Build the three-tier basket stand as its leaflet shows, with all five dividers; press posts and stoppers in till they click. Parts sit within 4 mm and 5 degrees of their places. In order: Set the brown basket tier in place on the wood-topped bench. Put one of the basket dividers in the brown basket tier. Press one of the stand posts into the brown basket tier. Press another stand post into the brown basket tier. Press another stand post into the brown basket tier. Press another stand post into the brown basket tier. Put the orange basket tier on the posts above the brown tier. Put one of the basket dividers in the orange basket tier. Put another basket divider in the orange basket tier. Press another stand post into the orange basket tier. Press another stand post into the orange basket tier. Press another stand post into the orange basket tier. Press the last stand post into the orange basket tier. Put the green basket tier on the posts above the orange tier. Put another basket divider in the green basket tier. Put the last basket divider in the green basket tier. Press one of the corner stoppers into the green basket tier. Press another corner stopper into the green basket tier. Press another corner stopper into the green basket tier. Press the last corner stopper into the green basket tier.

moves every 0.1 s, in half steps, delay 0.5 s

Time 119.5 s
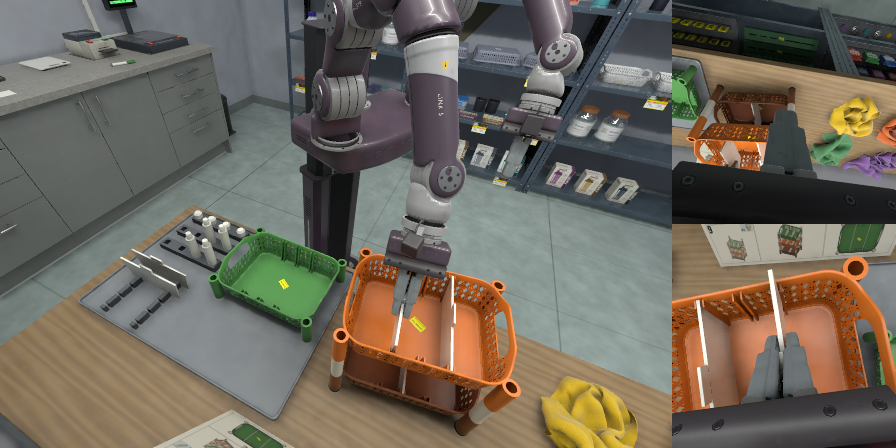C543 R528611317485587453404499529007e521503379 L594586387484593468589500454000e582490457

R499506506
R501506505
R501506503
R501508503
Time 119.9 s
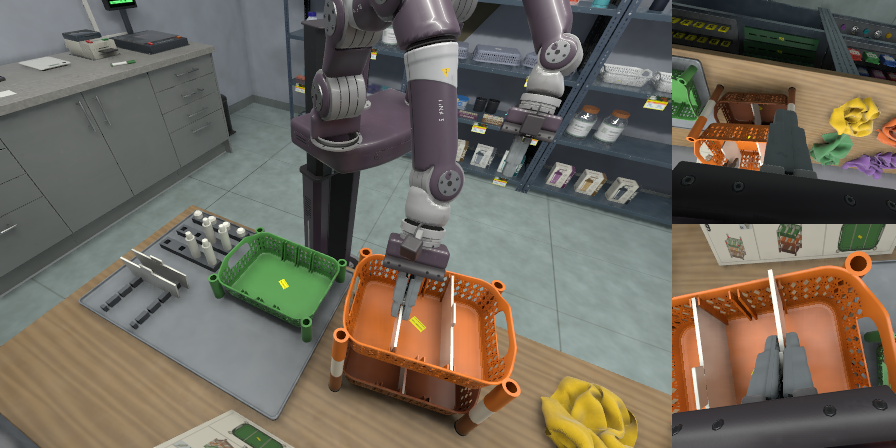C543 R528612317485587453404499529007e521504379 L594586387484593468589500454000e582490457

R501510503500500500500
R501510503
R501508503
R501508503
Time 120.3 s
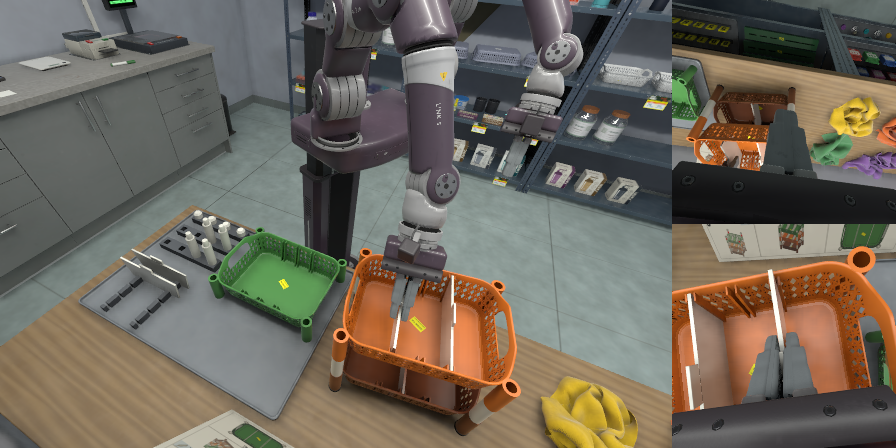C543 R528614317486587453404500528007e521505379 L594586387484593468589500454000e582490458

R501508503
R501510503
R501512503
R501498503
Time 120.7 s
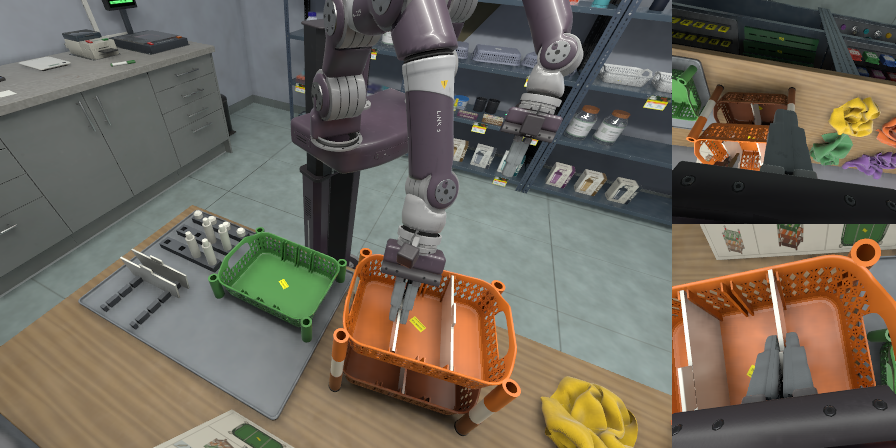C543 R528616317486587453404499528007e521507378 L594586387484593468589500454000e582490457

hold
R500498500500500500500
hold
hold
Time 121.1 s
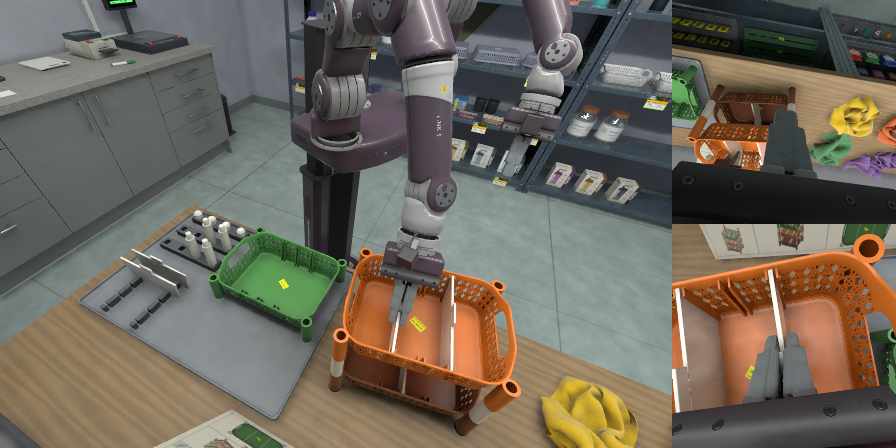C543 R528618317485587452404500528007e521508378 L594586387484593468589500454000e582490457

hold
R501498503502500501510
hold
hold
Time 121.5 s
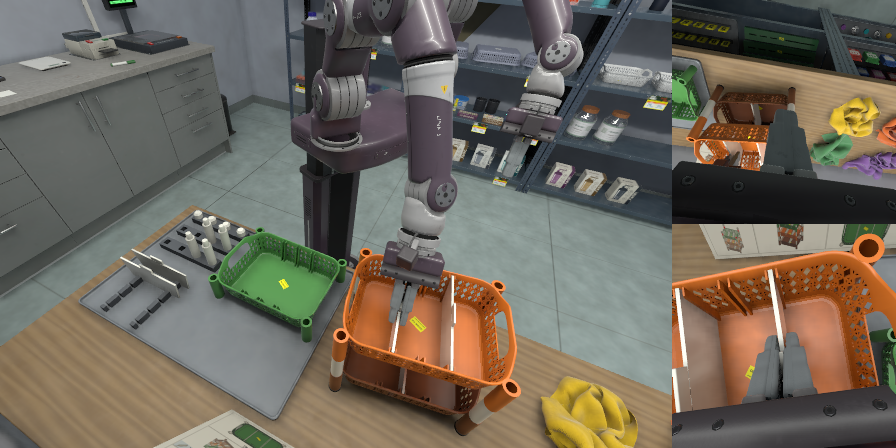C543 R528618317485587452404499528007e521508378 L594586387484593468589500454000e582490457

hold
hold
hold
hold
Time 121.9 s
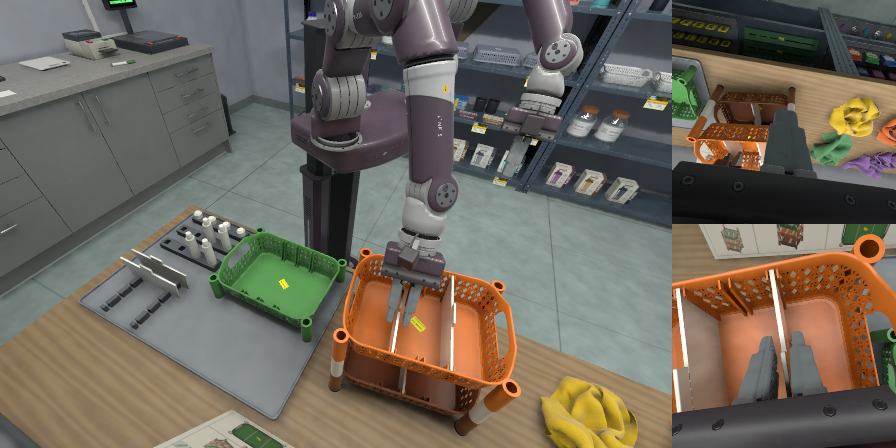C543 R528618317485587453404499528017e522508378 L594586387484593468589500454000e582490457

hold
hold
hold
R498498503
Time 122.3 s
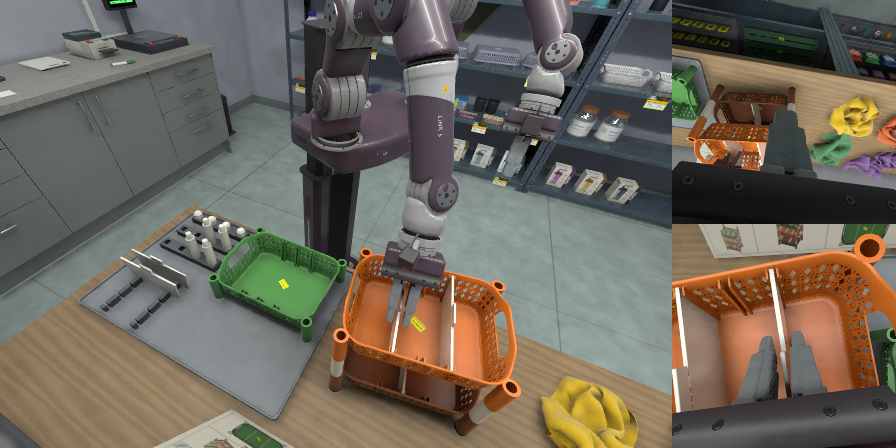C543 R528618317485587453404499528017e522508377 L594586387484593468589500454000e582490458

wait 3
R499494502 L501496503
R499484502e500486500 L501484503e500486500
R500468504e500470500 L499468502e500470500
R500454504e499458502 L498454503e499460502
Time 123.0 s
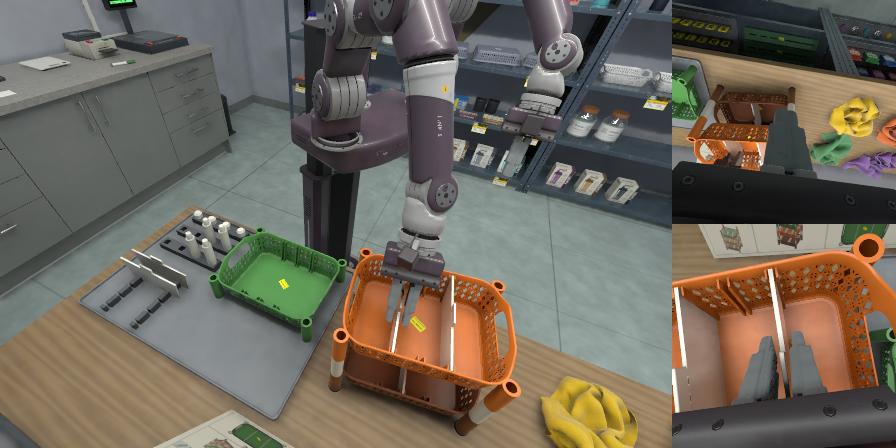C543 R528618317485587453404499528017e521508378 L594586387484593468589500454000e582490458

R498448503e498454503 L500448504e498458503
R499454502e500456500 L501454503e500458500
R501458503e501460498 L499460502e502460497
R502456501e501458498 L499458502e501458498
R499456502e500456500 L501456503e500458500
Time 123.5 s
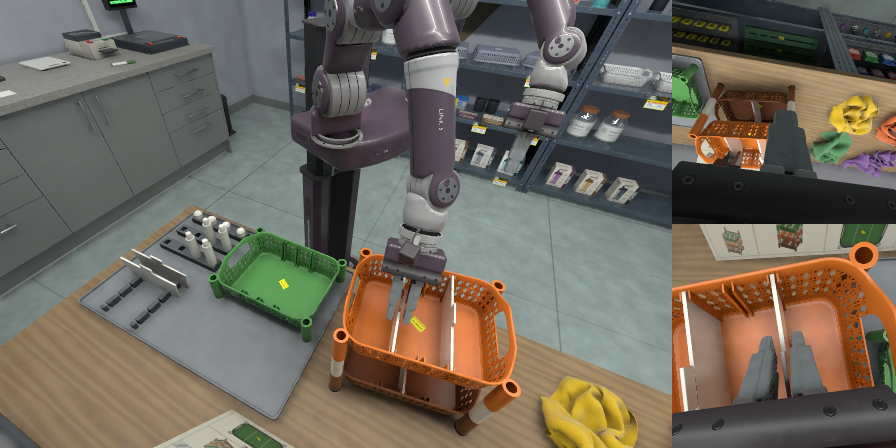C543 R528614317485587453404499528017e521504378 L594582387484593468589500454000e582487458

R498458503e501460498 L500458504e501458498
R500468504e502468497 L498468503e503462495
R501484503e502484497 Le502478492
Re501496498
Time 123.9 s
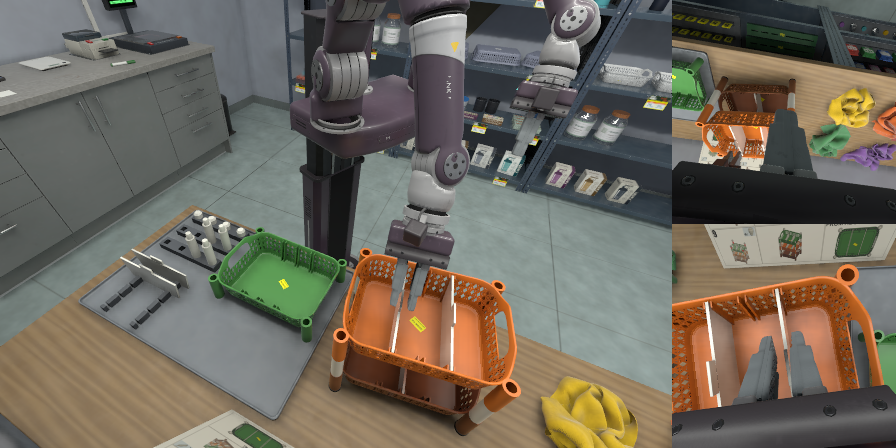C543 R528604318485587453404499528017e521495378 L594572387484593468589500454000e582477458

L501498503
hold
hold
R495484504
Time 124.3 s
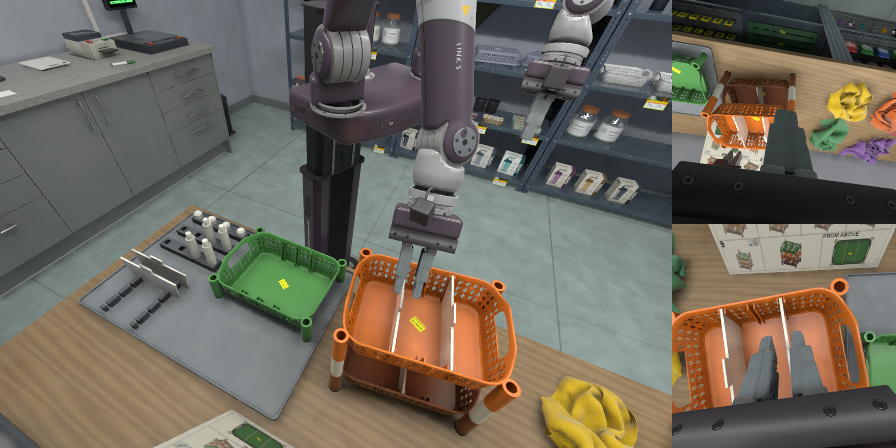C543 R528596318485587453404499529017e521486378 L594564387484593468589500454000e582468458

R489474507500502500500
R462470517500510500500
R430474528501520498500
R401492542501528498500
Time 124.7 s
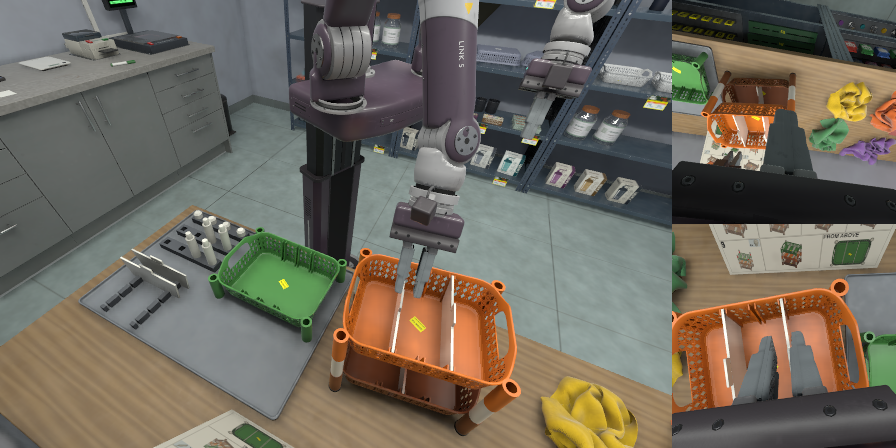C543 R528596317485587453404499528017e521486378 L594564387484593468589500454000e582467457

R383510549503536499500
R375520554503542499500
R377528560503546499520
R378534561503548499500
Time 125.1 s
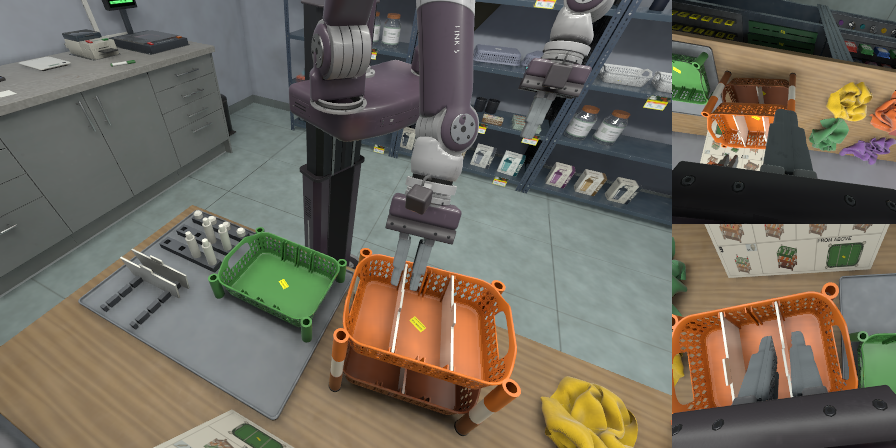C543 R524591319484587454405499531017e519482380 L594563387483593468589500454000e582467457

R382536563503550499500
R382538567503552499500
R382540570503554499500
R387540570501552498500
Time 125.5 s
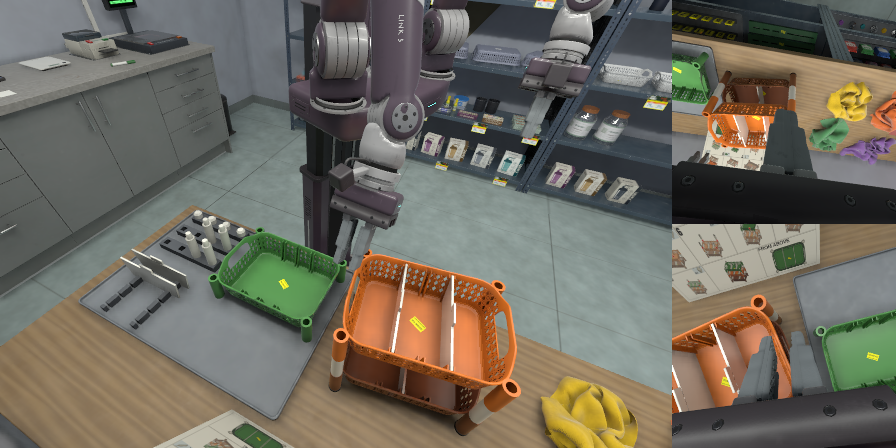C543 R500592329474588460416500554017e509480384 L594563387483593468589500454000e582467457

R389540571501550498500
R390542572503550499500
R393544576503550499500
R397544576500546500500
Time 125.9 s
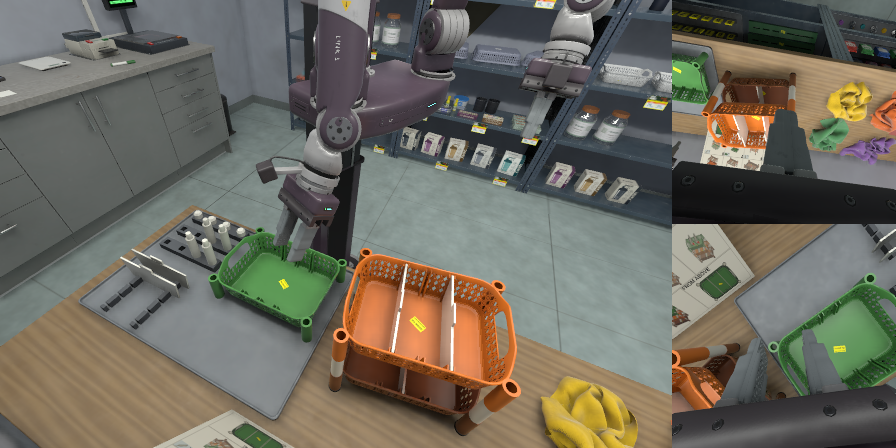C543 R475601342464589473441500581037e498485385 L594563387483593468589500454000e582467457

R396548578500544500500
R402552577500540500500
R408556574500536500500
R423558564500528500500
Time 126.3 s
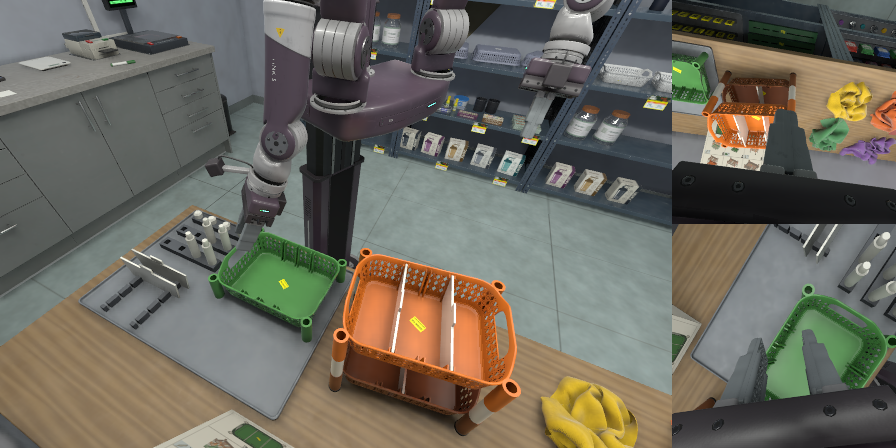C543 R451610357459591490476500597037e484493385 L594563387483593468589500454000e582467457

R444554548500518500500
R469544528501510503500
R488530512
R500514504
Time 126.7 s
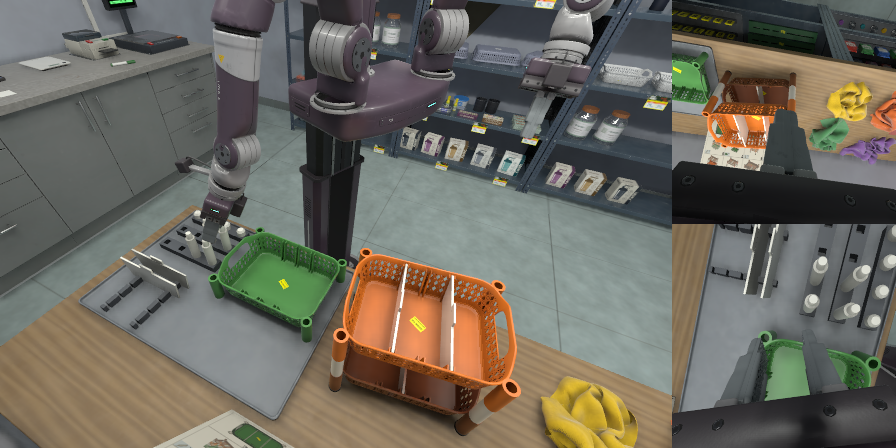C543 R429621373460591503508500600037e468503388 L594563387483593468589500454000e582467457

hold
hold
hold
hold
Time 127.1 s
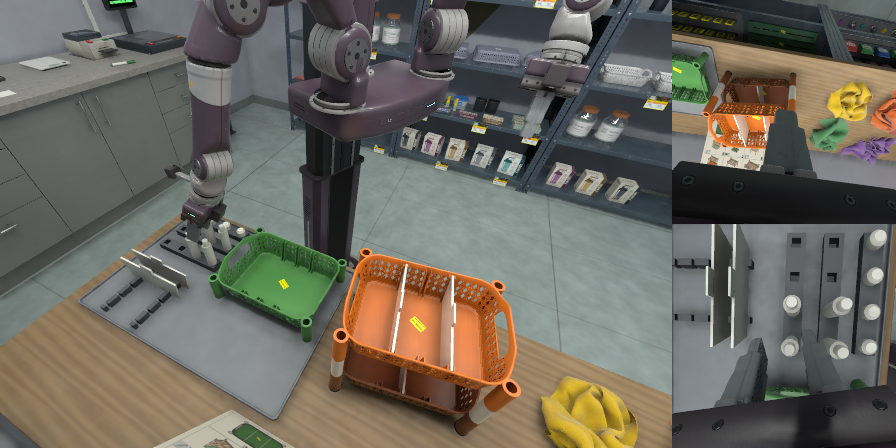C543 R416633383462592509523500597037e457514391 L594563387484593468589500454000e582467457

hold
hold
R502498501
hold
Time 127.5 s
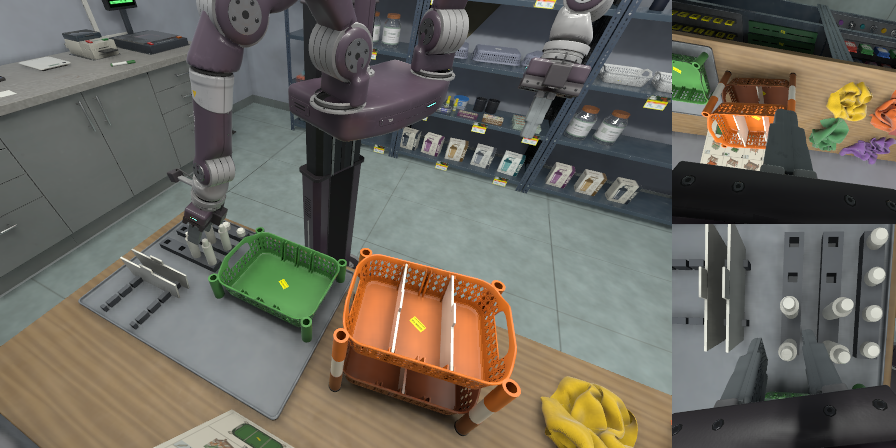C543 R416635384461591510523500597037e457516391 L594563387484593468589500454000e582467457

hold
R502508501
R502518501
R502532501
R502544501
R503552502
R503552502
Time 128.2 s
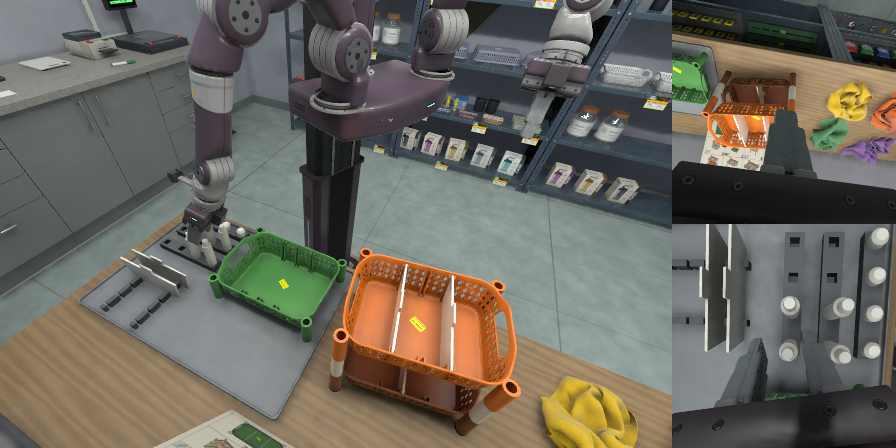C543 R416635383461591510523500597037e457516391 L594563387484593468589500454000e582467457

R502536501
R502522501
hold
R501500503
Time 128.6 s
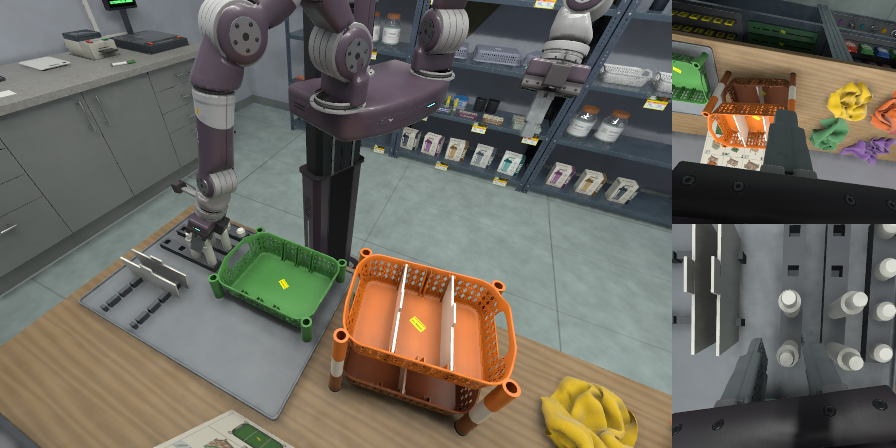C543 R416644383461591510524500597037e456523390 L594563387484593468589500454000e582467457

hold
R502498501500500500462
hold
hold
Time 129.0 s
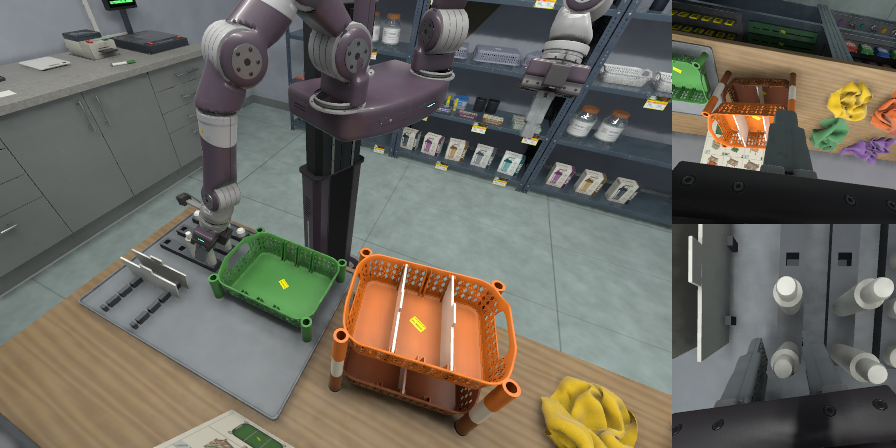C543 R416652383461591510523500597037e455532390 L594563387484593468589500454000e582467457

hold
hold
hold
R501486503
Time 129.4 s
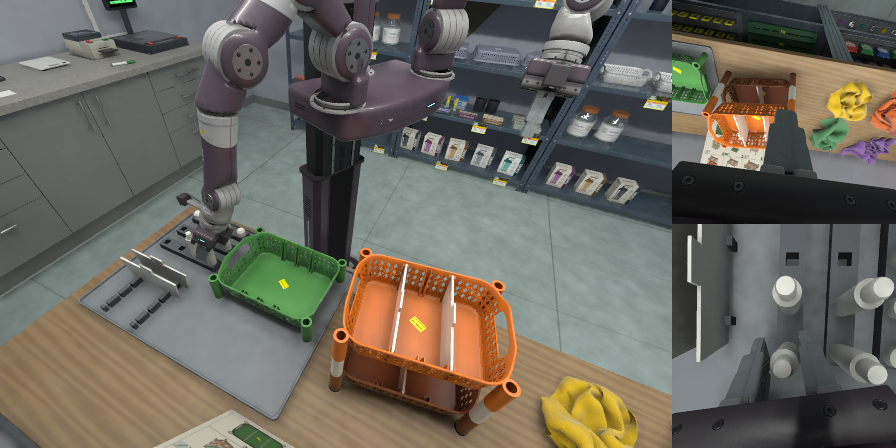C543 R416651383461591510523500597022e456532390 L594563387484593468589500454000e582467457

R502470501
R504446500
R510422494498498499500
R530404485500494500500
R548398473500488500500
R567404461501482498500
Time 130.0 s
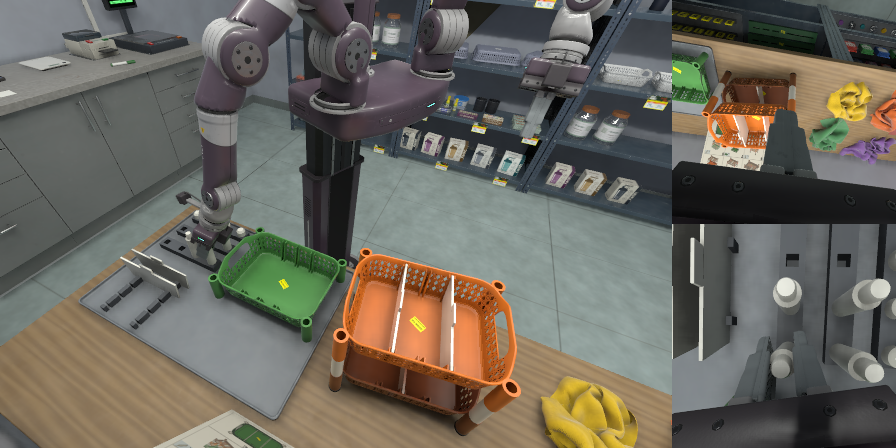C543 R416650383461591510523500597022e456531390 L594563387484593468589500454000e582467457

R579414452501480498500
R588426445501476498500
R593436441501470498500
R598444439501466498500
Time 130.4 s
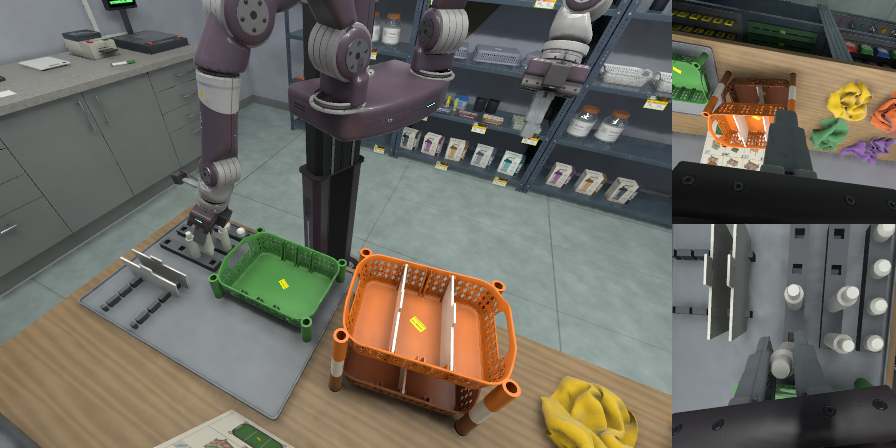C543 R420632381460591507520501598022e460516391 L594563387484593468589500454000e582467457

R602448437499464497500
R602452437499464497500
R606456435499462497500
R606462435501460498500
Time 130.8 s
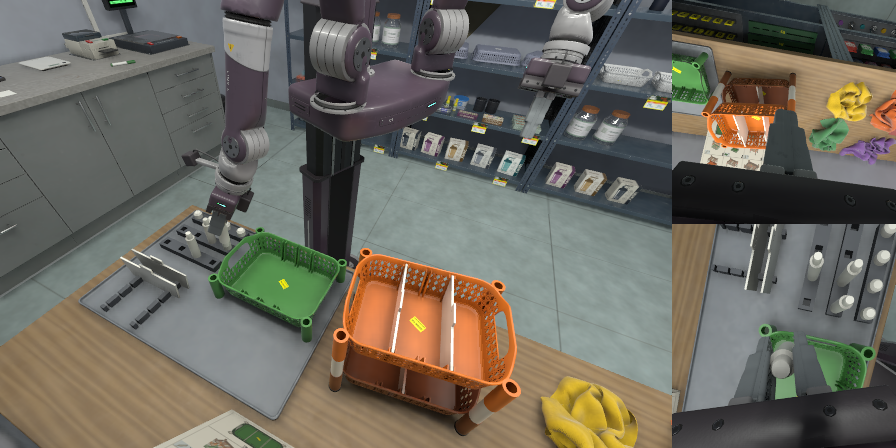C543 R437614369459591501503500600022e473498388 L594563387484593468589500454000e582467457

R607464433501458498500
R608466434499456497500
R611468433499454497500
R610470435499456497500
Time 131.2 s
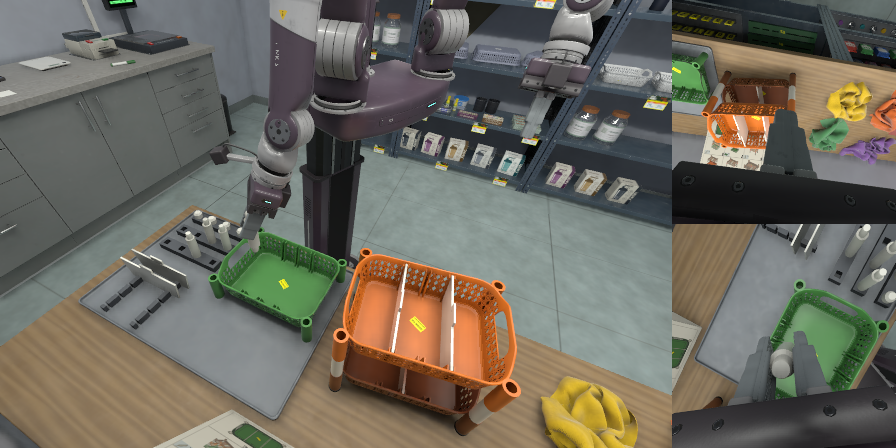C543 R459603355460591490477500597022e488487386 L594563387484593468589500454000e582467457

R611470433499456497500
R610472435499454497500
R613472434498454499500
R610474435498456499500
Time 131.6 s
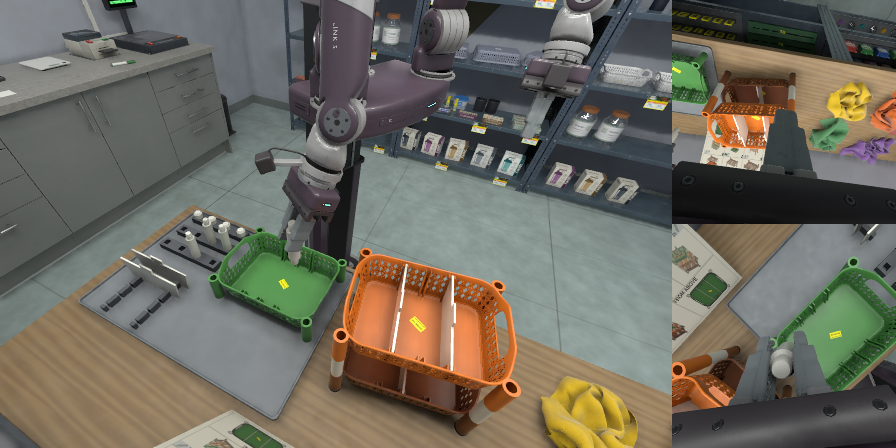C543 R481596340465591478447500585022e500481383 L594563387484593468589500454000e582467457

R613476434498456499500
R613478434498458499500
R612480436499460497500
R612484436499462497500
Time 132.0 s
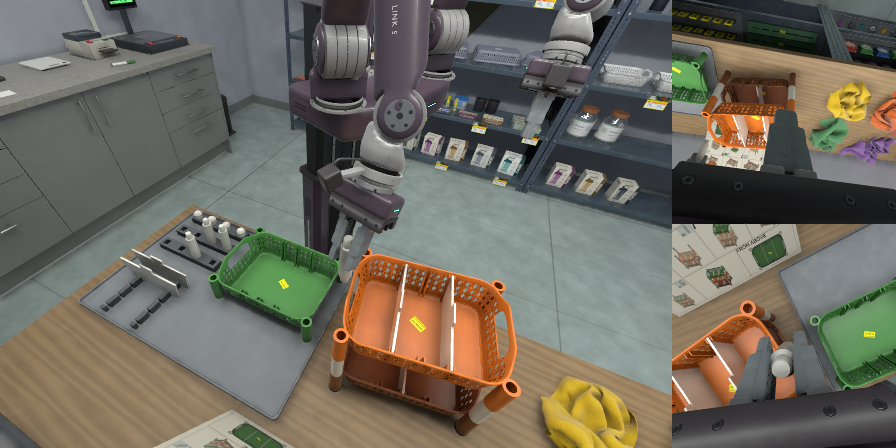C543 R505590325474591469422500563022e510478379 L594563387484593468589500454000e582467457

R613490434498462499500
R612498436498464499500
R608508438498468499500
R589526450498476496500
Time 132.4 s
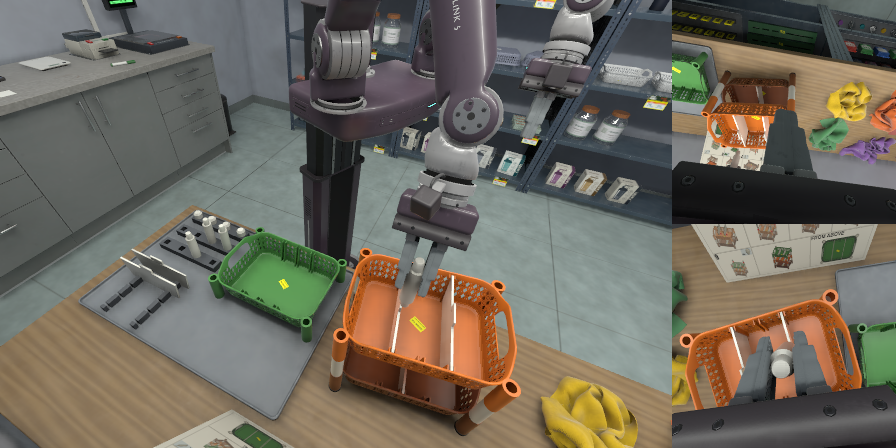C543 R529585311485591462407499536022e520479375 L594563387484593468589500454000e582467457

R567540465498482496500
R536538482
R513530494498496499500
R503514502
